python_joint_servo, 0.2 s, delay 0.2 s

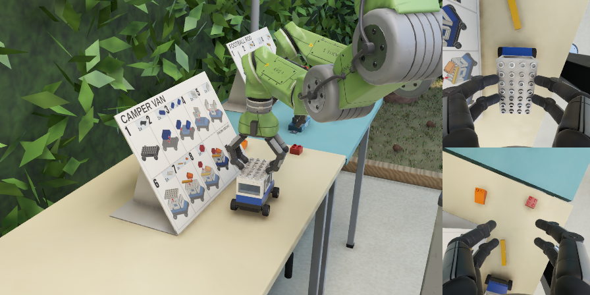R joints -2 -31 51 84 126 116 -71, 428 -254 140, 16 -26 -95, -85 -53 0, 66, tips 18 -41 147, 18 40 147, -18 41 147, -18 -41 147. L joints -35 -33 73 51 36 -111 86, 368 -2 103, 0 1 -100, -97 -26 0, 53, tips 18 35 134, 18 -34 135, -18 -34 135, -18 34 135. Torso joints 826. Base. Camera -162 934 629, 51 -76 -40, -83 -56 0
right.servo_j([-0.030, -0.546, 0.890, 1.469, 2.196, 2.030, -1.246])
right.gripper.move(0.066)
right.move_thumb(0.018, -0.041, 0.147)
right.move_index(0.018, 0.040, 0.147)
right.move_middle(-0.018, 0.041, 0.147)
right.move_ring(-0.018, -0.041, 0.147)
left.servo_j([-0.610, -0.573, 1.274, 0.888, 0.625, -1.940, 1.503])
left.gripper.move(0.053)
left.move_thumb(0.018, 0.035, 0.134)
left.move_index(0.018, -0.034, 0.135)
left.move_middle(-0.018, -0.034, 0.135)
left.move_ring(-0.018, 0.034, 0.135)
torso.move(0.826)
base.move(0.000, 0.000, 0.000)

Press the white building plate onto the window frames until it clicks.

right.servo_j([0.006, -0.463, 0.958, 1.324, 2.245, 2.268, -1.375])
right.gripper.move(0.085)
right.move_thumb(0.018, -0.050, 0.147)
right.move_index(0.018, 0.050, 0.146)
right.move_middle(-0.018, 0.051, 0.147)
right.move_ring(-0.018, -0.051, 0.147)
left.servo_j([-0.611, -0.581, 1.294, 0.868, 0.622, -1.932, 1.651])
left.gripper.move(0.038)
left.move_thumb(0.018, 0.031, 0.133)
left.move_index(0.018, -0.029, 0.133)
left.move_middle(-0.018, -0.030, 0.134)
left.move_ring(-0.018, 0.030, 0.134)
